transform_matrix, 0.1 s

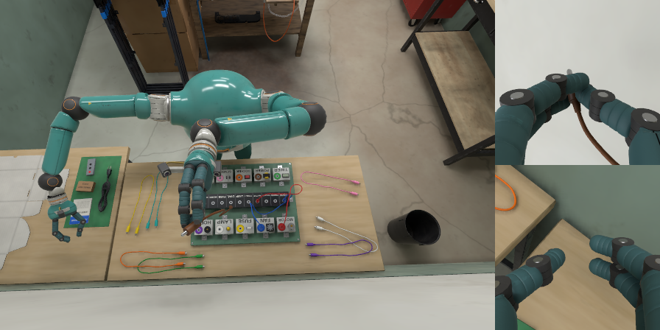R 525 -601 967, 80 15 -58, 47 -77 44, 21, tips 0 -20 146, 12 19 147, -12 18 146. L 579 19 1562, 91 1 41, 41 0 -91, 0, tips 0 7 143, 12 2 143, -12 -13 147. Base. Camera 644 110 1951, -38 1 -93, 3 100 -1
right matrix: 0.378 0.467 0.799 0.525 0.625 -0.765 0.152 -0.601 0.683 0.442 -0.582 0.967; gripper: 0.021; thumb: 0.000 -0.020 0.146; index: 0.012 0.019 0.147; middle: -0.012 0.018 0.146
left matrix: 0.008 0.411 0.912 0.579 -1.000 -0.003 0.010 0.019 0.007 -0.912 0.411 1.562; gripper: 0.000; thumb: 0.000 0.007 0.143; index: 0.012 0.002 0.143; middle: -0.012 -0.013 0.147
base: 0.000 0.000 0.000

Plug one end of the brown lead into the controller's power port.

right matrix: 0.378 0.468 0.799 0.525 0.625 -0.765 0.152 -0.601 0.683 0.442 -0.582 0.967
left matrix: 0.010 0.420 0.908 0.579 -1.000 -0.002 0.011 0.019 0.006 -0.908 0.420 1.566; thumb: 0.000 -0.009 0.135; index: 0.012 0.010 0.139; middle: -0.012 0.008 0.138
